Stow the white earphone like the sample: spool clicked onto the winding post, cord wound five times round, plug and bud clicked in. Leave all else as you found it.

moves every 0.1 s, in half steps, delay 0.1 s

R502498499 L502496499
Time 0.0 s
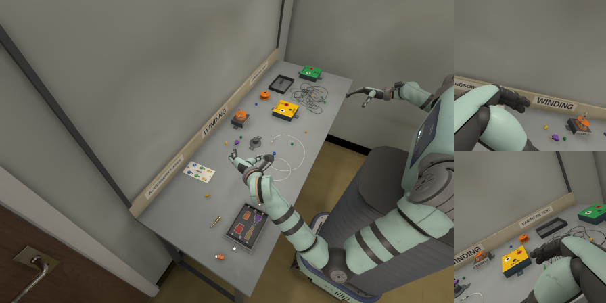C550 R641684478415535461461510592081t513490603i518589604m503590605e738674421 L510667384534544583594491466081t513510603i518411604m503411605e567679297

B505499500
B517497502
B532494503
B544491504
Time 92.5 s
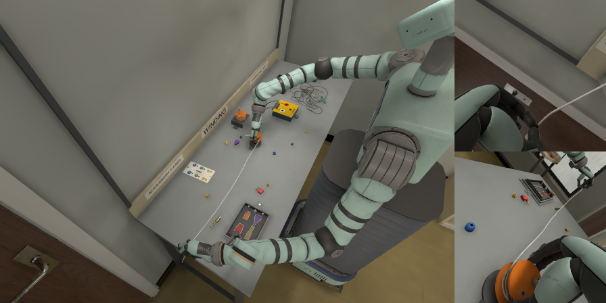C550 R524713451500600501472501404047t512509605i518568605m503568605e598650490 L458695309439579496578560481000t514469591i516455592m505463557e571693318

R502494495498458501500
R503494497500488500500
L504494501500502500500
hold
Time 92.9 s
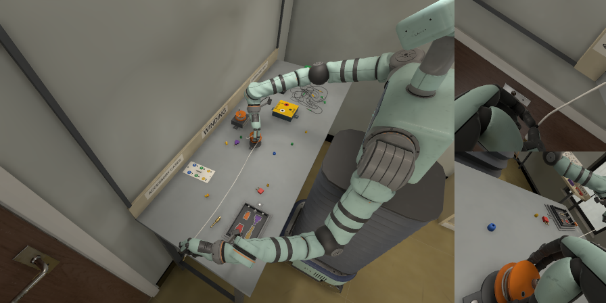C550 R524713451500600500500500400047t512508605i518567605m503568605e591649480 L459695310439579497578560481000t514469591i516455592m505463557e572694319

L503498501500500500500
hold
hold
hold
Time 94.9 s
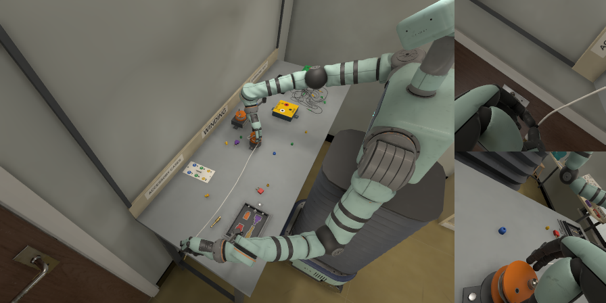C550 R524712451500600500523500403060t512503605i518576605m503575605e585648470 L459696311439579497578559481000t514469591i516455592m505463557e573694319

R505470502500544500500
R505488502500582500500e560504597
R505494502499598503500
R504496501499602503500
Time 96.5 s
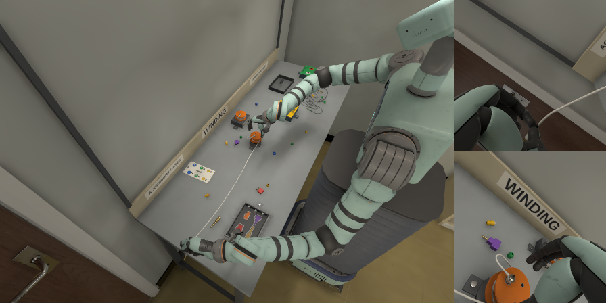C550 R524707451499600499436500577060t512503605i518576605m503575605e598656484 L459696311439579497578559481000t514469591i516455592m505463557e573694319

R504500501501588497500e466516417
R504498499502566499500
R499494498503552501500e497544408
R502496499500550500500
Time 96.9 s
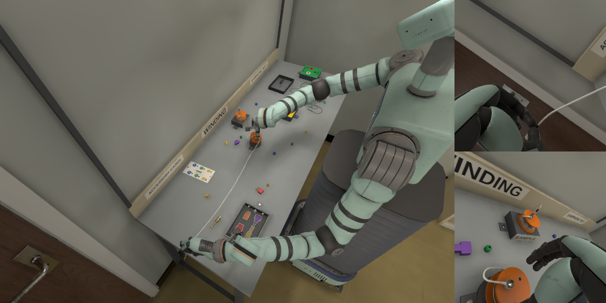C550 R523706451498600500491500600060t512503605i518576605m503575605e591661468 L459696311439579497578559481000t514469591i516455592m505463557e573694319

R511504502501538497500
hold
R504500501502504499500
hold
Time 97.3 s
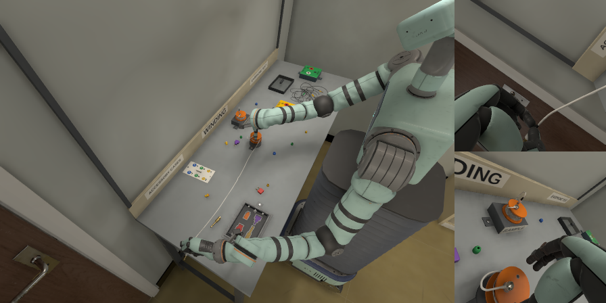C550 R524707451500600500512500599060t512503605i518576605m503575605e592669450 L459696311439579497578559481000t514469591i516455592m505463557e573694319

hold
hold
R504518499t500501500i500498500m500498500
R504536499t501502500m500499500
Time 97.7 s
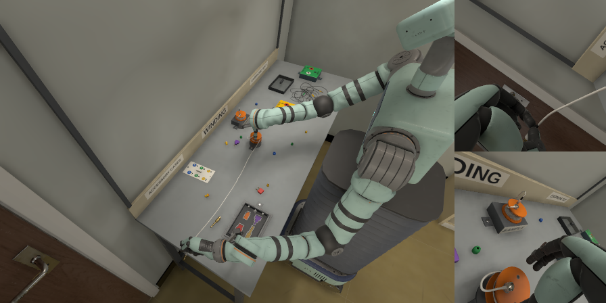C550 R524708451500600500513500599060t512503605i518576605m503575605e592669450 L459696311439579497578559481000t514469591i516455592m505463557e573694319

R503524503t501503500i500498500m500498500e497492514
R503506503t500503500i500496500m500496500 L503494501
Rt500504500i500496500m500495500
Rt500504500i500496500m500495500
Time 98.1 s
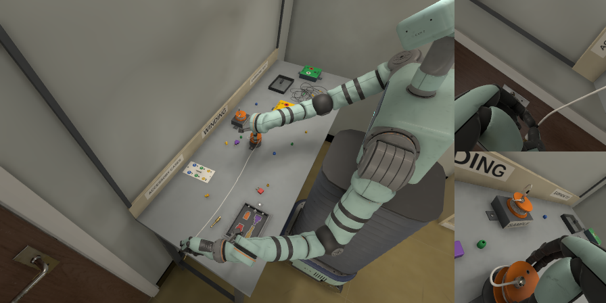C550 R524713451500600501513499599054t513505605i518572605m503572605e592668452 L459696311439579497578559481000t514469591i516455592m505463557e573694319

Rt500504500i500496500m500496500
Rt500504500i500500499m501500500
Rt500503500i500498500m500499500
hold
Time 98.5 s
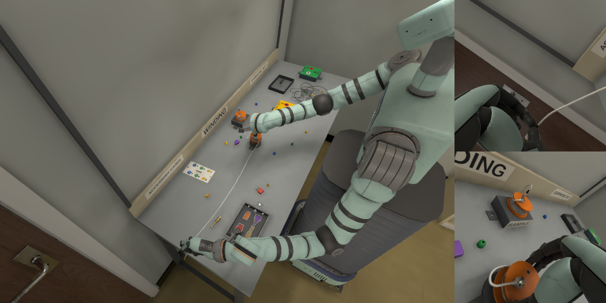C550 R524713451500600501513499599050t513508605i518571605m504570605e592668452 L459696311439579497578559481000t514469591i516455592m505463557e573694319

Rt500503500i500497500m500498500 L502496499
hold
Rm500498500
R503496501500494500500
R503494501500472500500e505498538 L504496505
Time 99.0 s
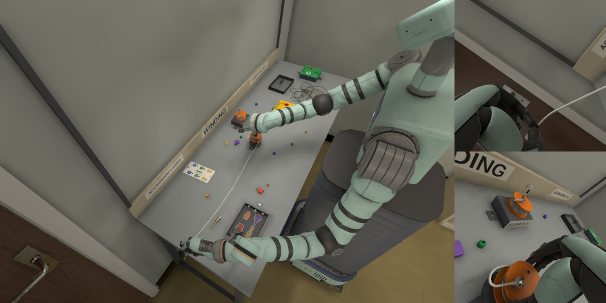C550 R524713451500600501512499599049t513508605i518570605m503570605e592668452 L459696311439579497578559481000t514469591i516455592m505463557e573694319

R503496501500448500500 L508498510499502498500
R504498501500422500500 L510500516
R504498501500402500500e530482608 L511502517499502498500
R505498502499394498500 L511502517
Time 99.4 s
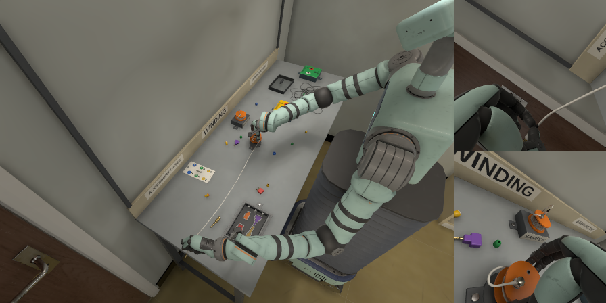C550 R524712451499600501466499594049t513508605i518570605m503569605e596669464 L460696313440580497579559480000t514469591i516455592m505463557e573694320

R503496501499394498500 L511500517500502500500
R502496499497392499500 L510500516500502500500
R503496501497392499500 L510502516499502498500
R501494502497392499500 L511502517499502498500
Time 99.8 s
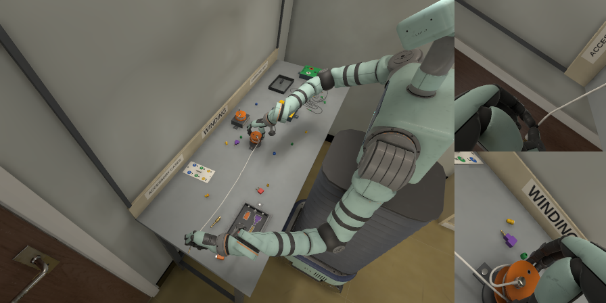C550 R524713451501600501409500541049t513508605i518570605m503569605e602661486 L462697317440580498579558479000t514469591i516455592m505463557e575695322

R501496502497394499500t500504500i500497501m500498500 L511502517499502498500
R503496501498398501500 L510502516
R501494502498404501500i500497500 L510502516500502500500
R499494503498408501500t500504500 L510500516e507500495
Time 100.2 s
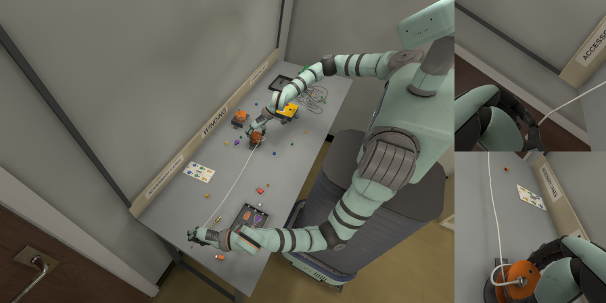C550 R525713451501600502406502465047t513509605i518569606m503568605e606650497 L464699320441581498579557478000t514469591i516455592m505463557e576696324

R497492503498410501500m500499500 L509500514499502498500e507500491
R496492501498406501500 L509500514e505500496
R499494498497398499500m500499500 L510502516501502497500e505502502
R501496496497402499500 L510502516502504499500
